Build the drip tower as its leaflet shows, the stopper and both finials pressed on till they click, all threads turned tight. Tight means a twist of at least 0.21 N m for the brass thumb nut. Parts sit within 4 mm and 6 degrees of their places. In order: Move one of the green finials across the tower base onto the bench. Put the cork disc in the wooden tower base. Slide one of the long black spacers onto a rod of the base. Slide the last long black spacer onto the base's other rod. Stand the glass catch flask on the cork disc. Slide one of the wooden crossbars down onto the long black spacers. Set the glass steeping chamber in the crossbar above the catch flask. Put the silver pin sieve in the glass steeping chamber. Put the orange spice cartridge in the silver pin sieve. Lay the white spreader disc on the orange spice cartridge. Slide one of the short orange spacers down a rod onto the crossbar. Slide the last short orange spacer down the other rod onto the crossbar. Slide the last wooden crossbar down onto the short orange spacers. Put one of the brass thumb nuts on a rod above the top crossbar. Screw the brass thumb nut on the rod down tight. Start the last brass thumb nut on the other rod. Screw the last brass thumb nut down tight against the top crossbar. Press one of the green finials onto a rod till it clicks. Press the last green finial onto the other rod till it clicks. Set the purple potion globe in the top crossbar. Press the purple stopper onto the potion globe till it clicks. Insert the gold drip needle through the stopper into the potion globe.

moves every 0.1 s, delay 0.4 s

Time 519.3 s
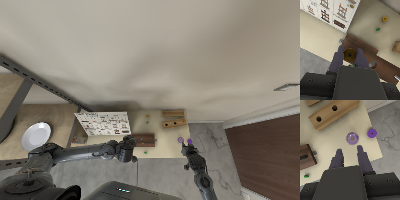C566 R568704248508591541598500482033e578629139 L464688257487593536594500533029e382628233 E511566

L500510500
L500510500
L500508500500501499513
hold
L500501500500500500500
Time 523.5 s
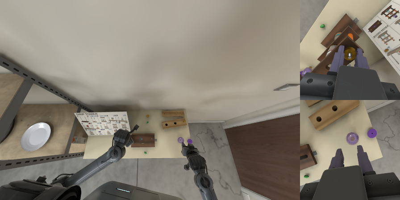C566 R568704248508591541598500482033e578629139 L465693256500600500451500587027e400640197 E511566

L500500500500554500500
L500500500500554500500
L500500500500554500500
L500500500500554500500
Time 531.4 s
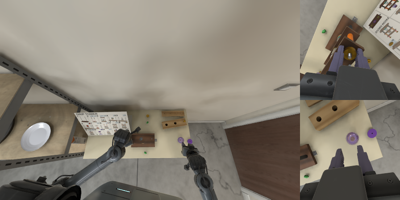C566 R568704248508591541598500482033e578629139 L465693256500600500470500595029e401640197 E511566

L500500500500554500500
L500500500500554500500
L500500500500554500500
L500500500500554500500
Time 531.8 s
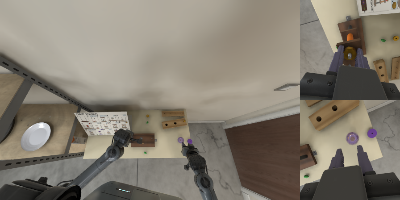C566 R568704248508591541598500482033e578629139 L465694256500600500549500587029e404640191 E511566

L500500500500554500500
L500500500500554500500
L500500500500554500500
L500500500500554500500e517500490
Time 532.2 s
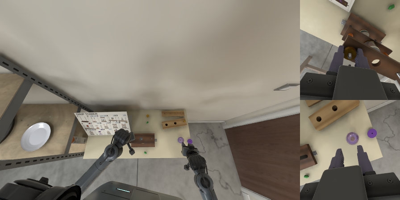C566 R568704248508591541598500482033e578629139 L465694256500600500597500523029e408640186 E511566

L500500500500554500500
L500500500500554500500
L501500500500553500500
L501500500500553500500
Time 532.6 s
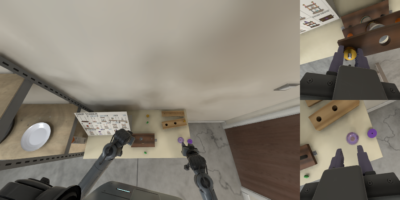C566 R568704248508591541598500482033e578629139 L465694256500600500583500444029e414640181 E511566

L501500500500554500500
L501500500500554500500
L501500500500554500500
L501500500500554500500
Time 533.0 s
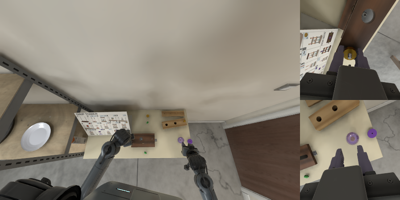C566 R568704248508591541598500482033e578629139 L465694256500600500516500401029e421640178 E511566

L500500500500554500500
L500500500500554500500
L500500500500554500500
L500500500500554500500
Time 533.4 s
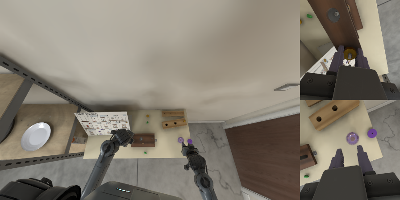C566 R568704248508591541598500482033e578629139 L465694256500600500431500428029e430640176 E511566

L500500500500549500500
L500500500500529500500
hold
L500500500500501500500
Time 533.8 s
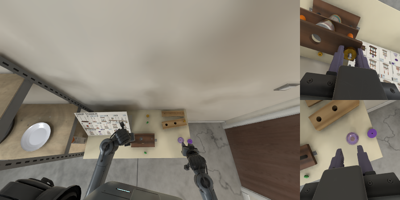C566 R568704248508591541598500482033e578629139 L465694256500600500400500502029e437640175 E511566

hold
L500500500500500500513
hold
hold
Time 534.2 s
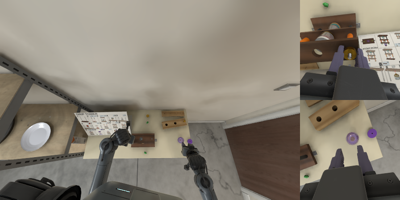C566 R568704248508591541598500482033e578629139 L465694256500600500404500527029e440640175 E511566

hold
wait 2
L500500500500495500500
L500500500500475500500
L500500500500456500500
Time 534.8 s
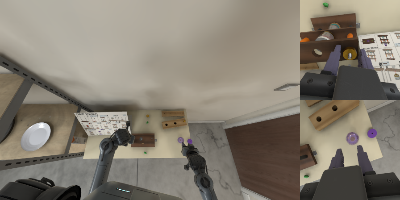C566 R568704248508591541598500482033e578629139 L465694256500600500404500527042e440640175 E511566

L500500499500448500500
L500500499500446500500
L500500500500446500500
L500500500500446500500
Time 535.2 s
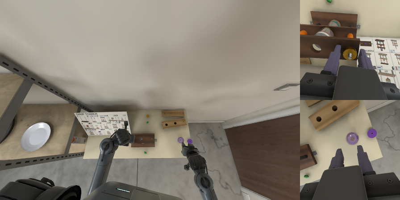C566 R568704248508591541598500482033e578629139 L465694256500600500400500501042e438640175 E511566

L500500500500446500500
L500500500500446500500
L500500500500446500500
L500500500500446500500
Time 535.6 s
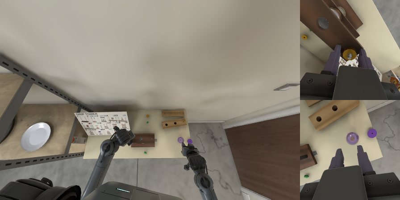C566 R568704248508591541598500482033e578629139 L465694256500600500438500421042e428640176 E511566

L500500500500446500500
L500500500500446500500
L500500500500446500500
L500500501501446500500
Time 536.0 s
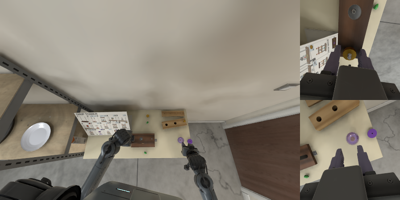C566 R568704248508591541598500482033e578629139 L465694256500600500516500401042e421640178 E511566

L500500501501446500500
L500500500500446500500
L501500499500447499500
L500500500500447500500
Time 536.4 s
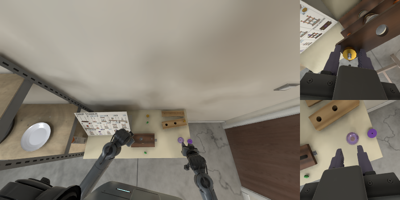C566 R568704248508591541598500482033e578629139 L465694256500600500583500445042e414640181 E511566

L500500500500446500500
L500500501500446500500
L500500500500446500500e493500508
L500500500500446500500
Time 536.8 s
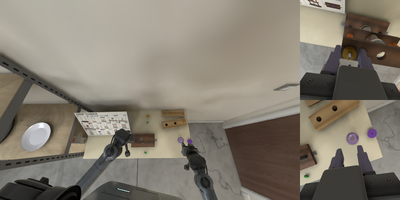C566 R568704248508591541598500482033e578629139 L465694256500600500599500513042e410640184 E511566

L500500499500446500500
L500500500500447500500
L500500500500447500500
L500500500500446500500
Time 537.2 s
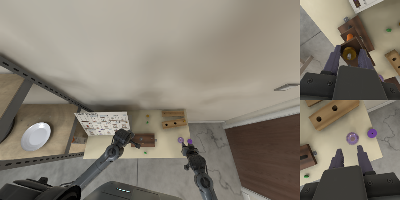C566 R568704248508591541598500482033e578629139 L465694256500600500558500582042e406640189 E511566

L500500500500446500500
L500500500500451500500
L500500500500471500500
hold
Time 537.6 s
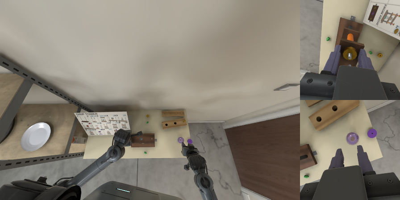C566 R568704248508591541598500482033e578629139 L465694256500600500480500598042e402640194 E511566

hold
L500500500500500500460
L500500500500500500460
L500500500500500500460
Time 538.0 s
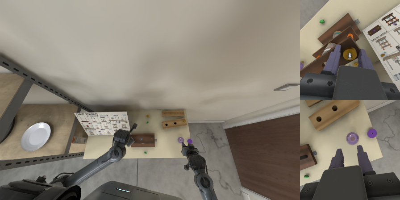C566 R568704248508591541598500482033e578629139 L465694256500600500430500572042e400640199 E511566

hold
L500500500500500500471
hold
L500500500500506500500
L500500500500525500500
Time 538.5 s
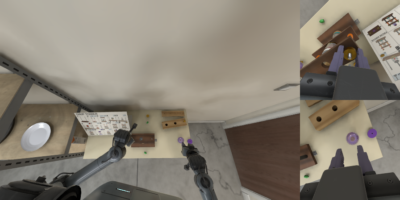C566 R568704248508591541598500482033e578629139 L465694256500600500430500571029e400640199 E511566

L500500500500544500500
L500500500500553500500
L500500500500554500500
L500500500500554500500
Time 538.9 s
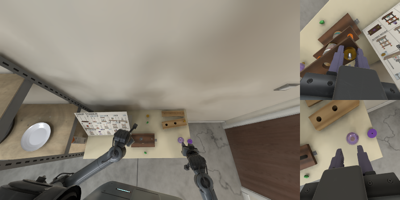C566 R568704248508591541598500482033e578629139 L465694256500600500436500577029e400640199 E511566

L500500500500554500500
L500500500500554500500
L500500500500554500500
L500500500500554500500
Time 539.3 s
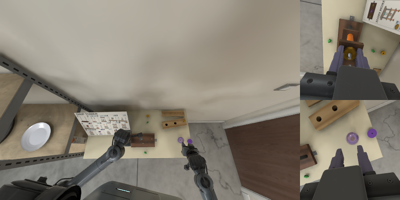C566 R568704248508591541598500482033e578629139 L465694256500600500510500600029e403640194 E511566

L500500500500554500500
L500500500500554500500
L500500500500554500500
L500500500500554500500
